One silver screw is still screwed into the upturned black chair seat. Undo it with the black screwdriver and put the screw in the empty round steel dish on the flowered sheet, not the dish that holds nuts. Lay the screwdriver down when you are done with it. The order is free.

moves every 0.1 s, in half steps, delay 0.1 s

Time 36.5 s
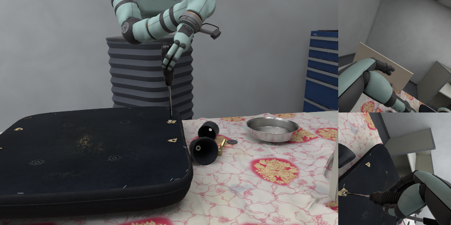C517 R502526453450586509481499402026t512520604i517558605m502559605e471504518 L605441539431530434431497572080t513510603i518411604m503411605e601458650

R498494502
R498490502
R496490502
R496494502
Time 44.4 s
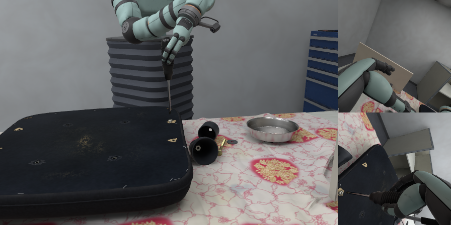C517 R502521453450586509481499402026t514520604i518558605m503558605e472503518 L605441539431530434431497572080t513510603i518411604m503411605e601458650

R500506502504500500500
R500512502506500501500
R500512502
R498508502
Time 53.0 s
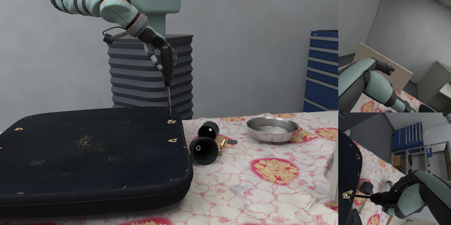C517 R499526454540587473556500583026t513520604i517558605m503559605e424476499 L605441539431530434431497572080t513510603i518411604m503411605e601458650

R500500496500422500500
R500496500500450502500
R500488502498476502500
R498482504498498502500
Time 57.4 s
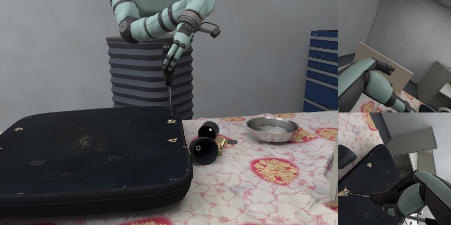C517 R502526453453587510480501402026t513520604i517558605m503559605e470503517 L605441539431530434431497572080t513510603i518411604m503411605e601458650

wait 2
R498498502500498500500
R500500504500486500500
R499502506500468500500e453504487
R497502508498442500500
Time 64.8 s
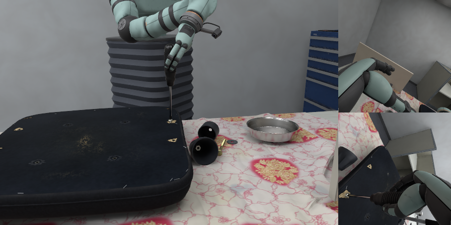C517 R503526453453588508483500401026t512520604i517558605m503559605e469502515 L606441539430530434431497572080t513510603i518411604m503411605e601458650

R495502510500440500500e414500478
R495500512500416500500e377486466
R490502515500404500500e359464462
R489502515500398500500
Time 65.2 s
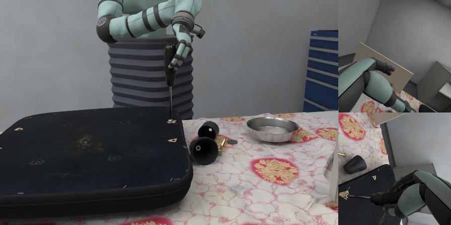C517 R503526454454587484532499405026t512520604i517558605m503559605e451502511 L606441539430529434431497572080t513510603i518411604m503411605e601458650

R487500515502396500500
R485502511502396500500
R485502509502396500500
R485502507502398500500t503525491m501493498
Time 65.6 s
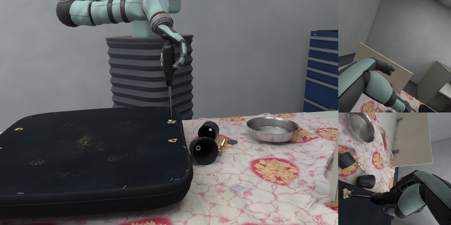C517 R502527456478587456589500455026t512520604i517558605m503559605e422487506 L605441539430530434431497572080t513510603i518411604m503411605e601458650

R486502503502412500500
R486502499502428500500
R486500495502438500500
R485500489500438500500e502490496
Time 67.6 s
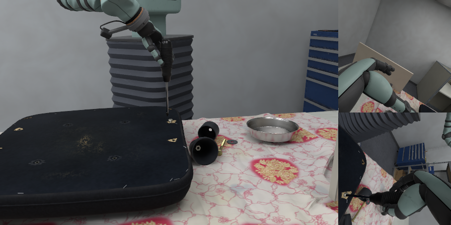C517 R498523454540588473553502585026t512520604i518558605m503560605e426474498 L605441539430530435431497572080t513510603i518411604m503411605e601458650

R511492513500598498500
R511494509500582496500
R511496507498574496500
R513496509500572496500t504524492e497516506
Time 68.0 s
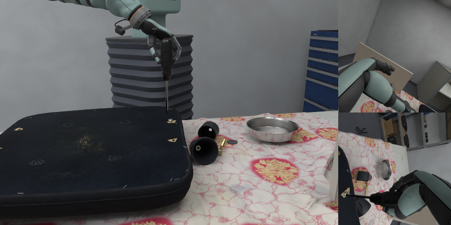C517 R499522456513587453595502531026t512520604i518558605m503560605e411466502 L605441539430530434431497572080t513510603i518411604m503411605e601458650

R513494507500574496500e512586521
R510494501498584498500e532606523
R510494497498598500500e565602516
R513494495498608500500e599600512
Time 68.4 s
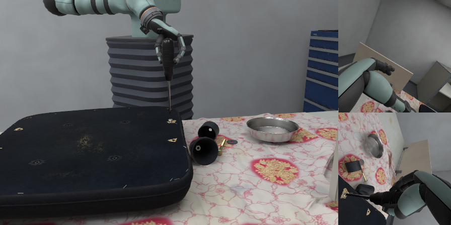C517 R501523456486588454596501472026t513520604i518558605m503559605e413478505 L605441539431530434431497572080t513510603i518411604m503411605e601458650

R515494493498612500500
R515494491498612500500
R511494491498604500500
R507494493500594502500
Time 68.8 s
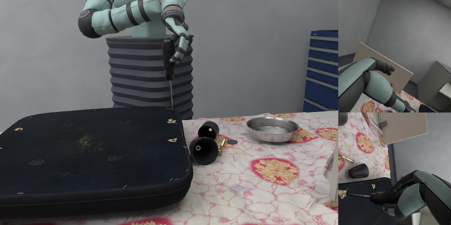C517 R503522454458588479544500410026t513520604i518558605m503559605e438497508 L606442539431530434431497572080t513510603i518411604m503411605e601458650

R503496494500580504500
R500498498500564504500
R500498500500544502500
R500500500500528502500
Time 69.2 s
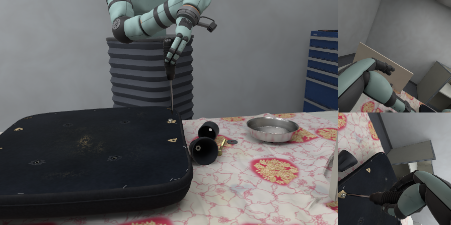C517 R503522453452588504490500400026t513520604i518558605m503559605e464502514 L606441539431530434431497572080t513510603i518411604m503411605e601458650

R498502500500514502500
R500502502500504500500
R498500502
R498500502
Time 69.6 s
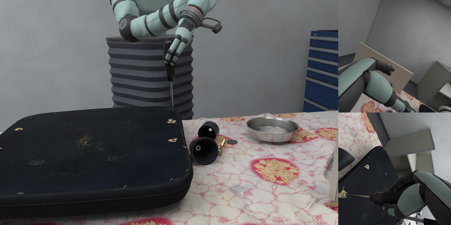C517 R503523453453588509481500402026t513520604i518558605m503559605e470502515 L606441539431530434431497572080t513510603i518411604m503411605e601458650

hold
hold
hold
R496500504502500500500
R492502503
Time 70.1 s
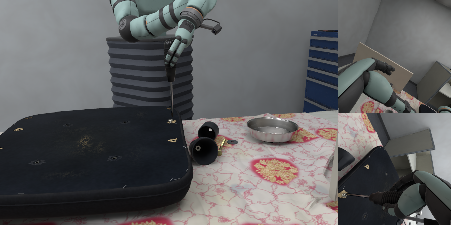C517 R503523453452587509481500402026t513520604i518558605m503559605e470502515 L606441539430530434431497572080t513510603i518411604m503411605e601458650

R494504503
R496504502
R498504502
R498504502
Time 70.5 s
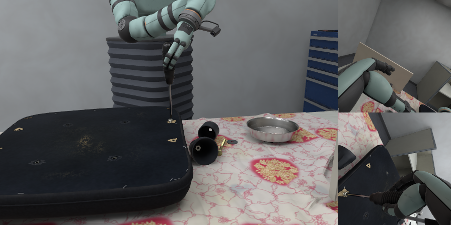C517 R502525453452587510481501402026t513520604i518558605m503559605e469502515 L605441539430530434431497572080t513510603i518411604m503411605e601458650

hold
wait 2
R500498502
R500500502500498500500
R500500504500482500500
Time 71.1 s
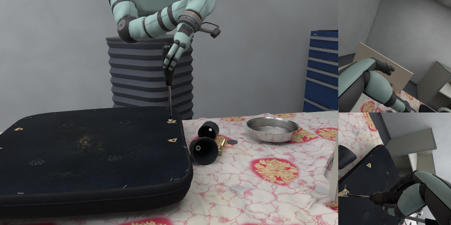C517 R502526453452587510481501402026t513520604i518558605m503559605e468502515 L605441539431530434431497572080t513510603i518411604m503411605e601458650

R499502506500460500500e441502484
R495500508500430500500
R493500511500406498500
R492502515502394498500
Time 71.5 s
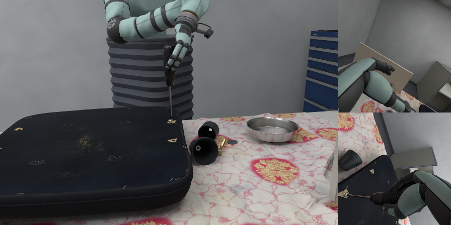C517 R503526454451587494511500401026t513520604i518558605m503559605e456503512 L606442539430529434431497572080t513510603i518411604m503411605e601458650

R490502515502390500500e353426462
R489502511502388500500
R487502509504388500500
R487502509504388500500
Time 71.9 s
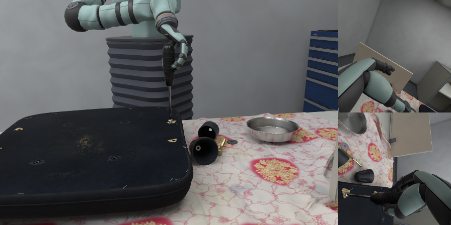C517 R502526455470587461580501440026t513520604i518558605m503559605e425488505 L605441539431530434431498572080t513510603i518411604m503411605e601458650

R487504507502392498500
R486502501502410498500
R485500490500430498500
R487500489500438498500e504504498
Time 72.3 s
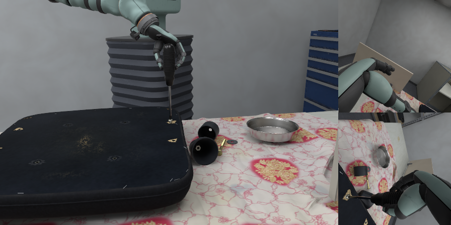C517 R501526457505588452599501513026t512520604i518558605m503559605e412465501 L605441539431530434431497572080t513510603i518411604m503411605e601458650

R491500491502428500500e515558508
R488502495502408500500
R490500495502394498500
R493500491502390498500
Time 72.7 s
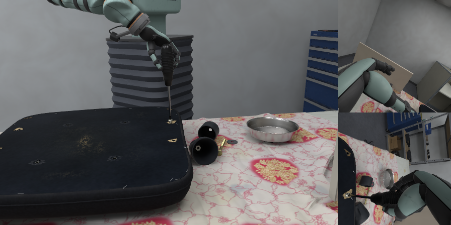C517 R499526455530588462577501564026t512520604i518558605m503559605e416471501 L605441539431530434431497572080t513510603i518411604m503411605e601458650

R497500492500404498500
R501500494500428500500
R500494498500456502500
R500486502498480502500
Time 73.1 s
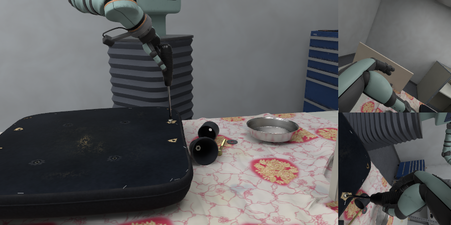C517 R499526454549587492518499598026t512520604i518558605m503559605e438474495 L605442538431530434431497572080t513510603i518411604m503411605e601458650

R498476504
R496466504e500494498
R498470504
R502484504
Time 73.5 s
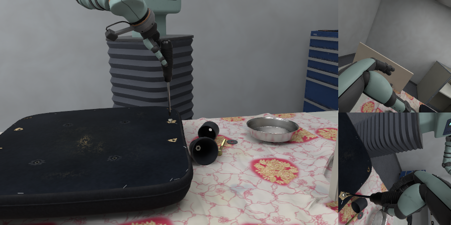C517 R498522454549587495509500600026t513520604i518558605m503559605e440473494 L605441539431530434431497572080t513510603i518411604m503411605e601458650

hold
hold
hold
R498494504
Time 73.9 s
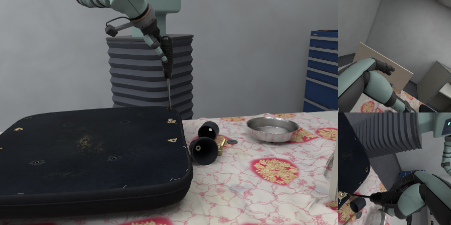C517 R499521454549587495509500600026t513520604i518558605m503559605e440472494 L605442539430530434431497572080t513510603i518411604m503411605e601458650

R496494504502502500500
R494494503508508501500
R490496503516516502500
R478500504532532501500e501522506
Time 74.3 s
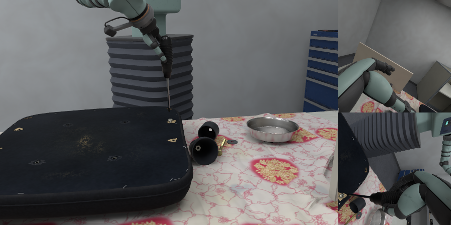C517 R498520454548587496512498599026t513520604i518558605m503559605e440472494 L605441539431530434431497572080t513510603i518411604m503411605e601458650

R463504506550548503500e499540514
R453514508562560504500e494548522
R447526507566566504500e487552527
R445538507568568505500e483556532
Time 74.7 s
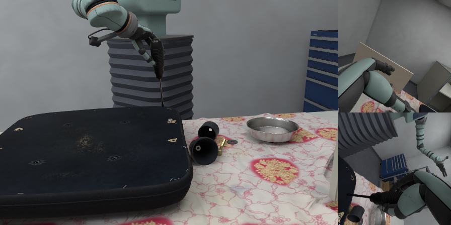C517 R491522455548587510544466583026t513520604i518558605m503559605e439479497 L605441539431530434431497572080t513510603i518411604m503411605e601458650

R447544509568568505500e480560538
R449550509570568505500e477562546
R449554509570570505500e475564554
R447558509570570505500e464562563
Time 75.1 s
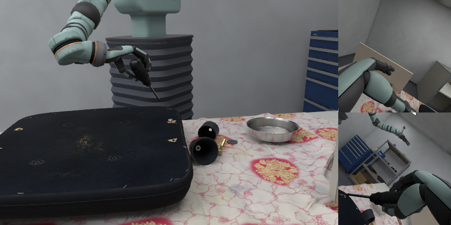C517 R480532457556578528574438524026t513520604i518558605m503559605e434492505 L605441539431530434431497572080t513510603i518411604m503411605e601458650

R445556509568570505500e453556570
R445554509568568507500
R445550511568568507500
R447544511566570504500
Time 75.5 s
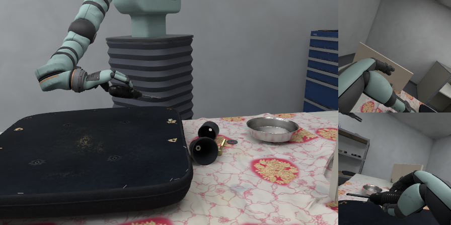C517 R468545459571563533570447452026t513520604i518558605m503559605e425505520 L605441539430530435431497572080t513510603i518411604m503411605e601458650

R449536511566570504500
R457530510560562504500
R465526509548550505500
R479526508530532503500
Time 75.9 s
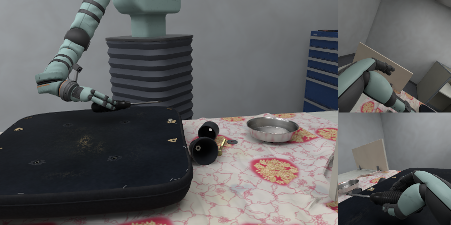C517 R457554460583551522533486407026t513520604i518558605m503559605e414511539 L605441539430530434431497572080t513510603i518411604m503411605e601458650

R491526505514516501500
R498520502
R500512502
R500504502500500500500
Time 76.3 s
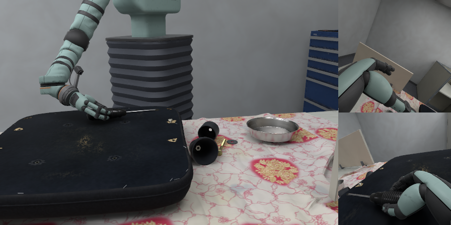C517 R454560461586549516518500402026t513520604i518558605m503559605e413512544 L605442539431530434431497572080t513510603i518411604m503411605e601458650

hold
hold
hold
Rt502520494i499487496m500494498
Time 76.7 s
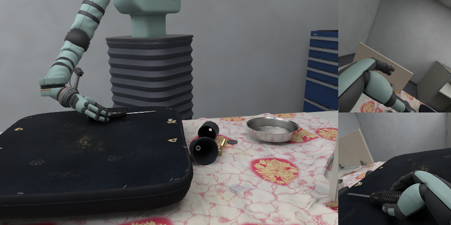C517 R454561461586549516518500402026t513520604i518558605m503559605e413512543 L605441539431530434431497572080t513510603i518411604m503411605e601458650

Rt501508499i500495499m500498500
Rt500499500i500501500m500501500
Rt500499500i500501500
Rt500499500i500502500m500502500
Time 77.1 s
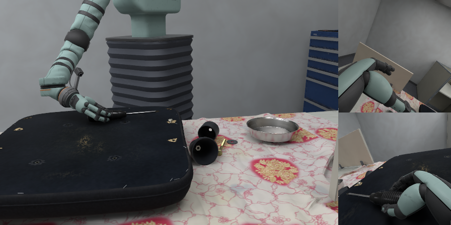C517 R454561461586549516518500402029t513518604i518559605m503560605e413512543 L605441539431530434431497572080t513510603i518411604m503411605e601458650

Rt500498500i500502500m500502500
Rt500494500i500505500m500505500
Rt500492500i500508500m500507500
Rt500494500i500506500m500505500
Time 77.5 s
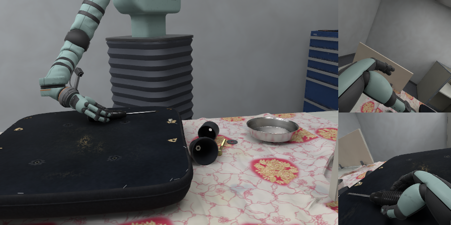C517 R454561461586549516518500402036t513515604i518563605m503564605e413512543 L605441539431530434431497572080t513510603i518411604m503411605e601458650

Rt500497500
R500496502m500501500
R500484502t500494500i500506500m500506500
R500468502
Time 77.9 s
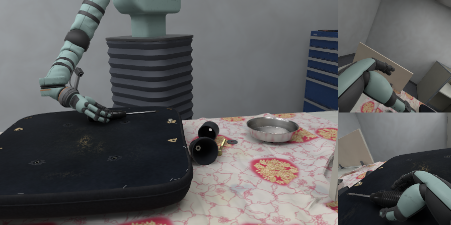C517 R454561461586549516518500402045t513510604i518568605m503568605e413512543 L605441539431530434431497572080t513510603i518411604m503411605e601458650

R500448502
R500434502
R500438502
R500454502
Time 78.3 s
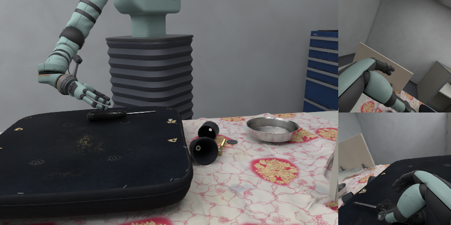C517 R454550461586549516518501402055t513505604i518573605m503573605e408510546 L605441539430530434431497572080t513510603i518411604m503411605e601458650

R500476502
R500490502
hold
hold
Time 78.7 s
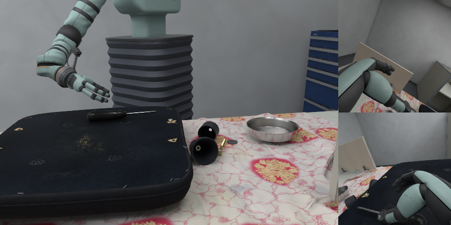C517 R454546461586549516518501402056t513505604i518573605m503573605e405508547 L605442539431530434431497572080t513510603i518411604m503411605e601458650

hold
Rt500499500i499502501m500497499
Rt500494501i498507501m501482492
Rt500489500i496512500m501469478
Rt500487499i496513498m502469464
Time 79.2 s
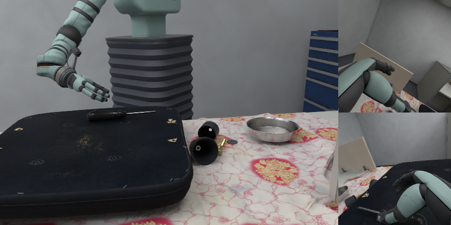C517 R454546461586549516518500402056t513502605i517578606m503563601e405508547 L605441539431530434431497572080t513510603i518411604m503411605e601458650

Rt500490498i496509498m502481469
Rm502492481
hold
Rm500499495
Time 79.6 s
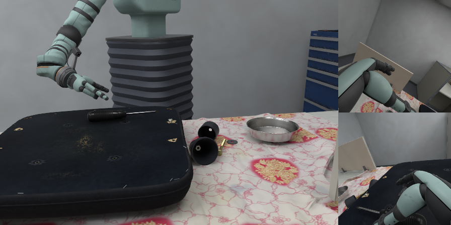C517 R454546461586549516518500402060t513490603i513589604m505537567e405508547 L605441539431530434431497572080t513510603i518411604m503411605e601458650

Rt500507501i500498501m500500496
R508498501496496504500t500510499i500492502
R520500498491490511500t500514494i500489497
R539502494486482521500t500514487i500489494m500500499
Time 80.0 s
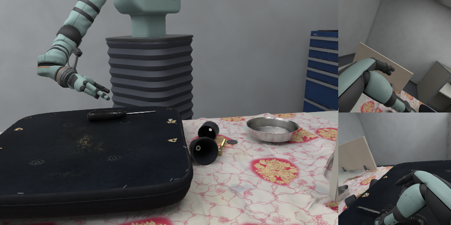C517 R455546461584551517520499402051t513497604i513585605m505537563e405509547 L605441539431530434431497572080t513510603i518411604m503411605e601458650

R553502493479474528500t500511488i500488487
R561504492475470532500t501510492i501490489
R567504490473470534500t501510497i501490493
R569504493472468536500t501506499i501494498
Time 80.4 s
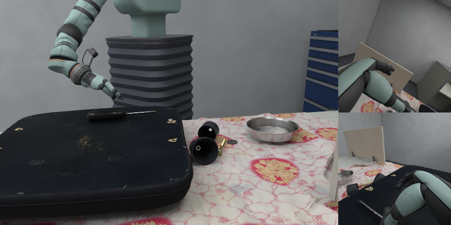C517 R467549459567571522540491409028t513512591i513569593m505537562e408508540 L605442539431530434431497572080t513510603i518411604m503411605e601458650

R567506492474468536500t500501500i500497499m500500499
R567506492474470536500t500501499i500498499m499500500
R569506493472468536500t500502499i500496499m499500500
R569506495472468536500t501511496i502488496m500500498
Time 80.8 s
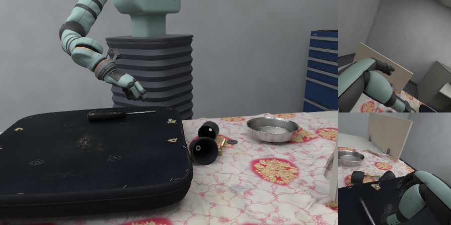C517 R481551456540590519564488424022t514516591i514564591m505537562e414506530 L605441539431530434431497572080t513510603i518411604m503411605e601458650

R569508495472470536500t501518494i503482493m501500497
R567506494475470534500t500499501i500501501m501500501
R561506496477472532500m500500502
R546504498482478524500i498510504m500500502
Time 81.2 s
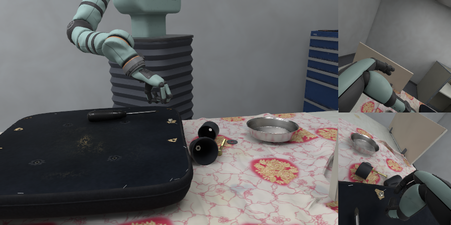C517 R495554454511599507582495443006t514526588i515553589m505536561e424504520 L605441539431530434431497572080t513510603i518411604m503411605e601458650

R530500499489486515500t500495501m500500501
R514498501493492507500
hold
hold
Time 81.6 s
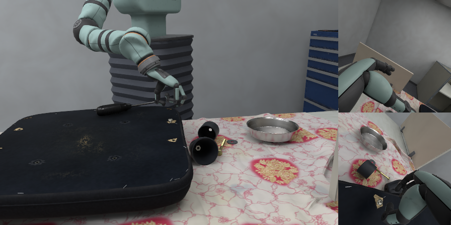C517 R501555453500600500587500451018t514518591i514561591m505536562e430503516 L605441539431530434431497572080t513510603i518411604m503411605e601458650

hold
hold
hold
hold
